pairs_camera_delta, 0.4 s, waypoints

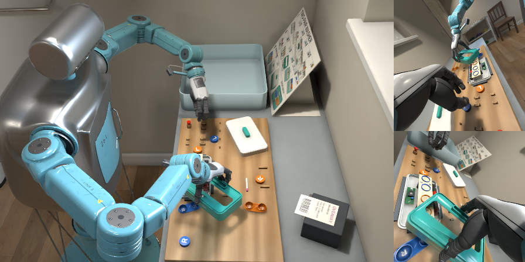R 46 179 1225, 4 74 67, 73 -49 49, 96, tips 15 -15 122, 21 103 125, 4 100 125. L 10 -56 1439, 4 88 48, -36 -44 83, 19, tips 15 -30 124, 24 -64 126, 7 -64 125. Base. Camera 1067, -5 -73 -68

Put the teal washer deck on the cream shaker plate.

R: position x=-32 y=-54 z=+60 rotation rx=+2.1 ry=+23.9 rz=+21.8 grip=-10 thumb thumb_x=+1 thumb_y=+37 thumb_z=+4 index index_x=-1 index_y=-22 index_z=+4 middle middle_x=+0 middle_y=-12 middle_z=+0 | L: position x=+0 y=+0 z=+0 grip=-1 thumb thumb_x=+0 thumb_y=+0 thumb_z=+0 index index_x=+1 index_y=+0 index_z=+0 middle middle_x=+0 middle_y=+0 middle_z=+0 | base forward=+0 left=+0 turn_left=+0.0
